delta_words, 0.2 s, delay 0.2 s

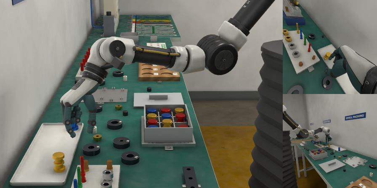R -160 453 946, 10 98 -19, -85 -2 -53, 19, tips 15 23 124, 15 70 125, 6 44 74, -10 40 66, -21 39 60. Base. Camera 551, 0 35 94, 100 0 0

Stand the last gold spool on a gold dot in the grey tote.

R left 51 down 2 near 38 cw 16 open 1t500500500i500499500m500500500r500500500l500500500 B500500500
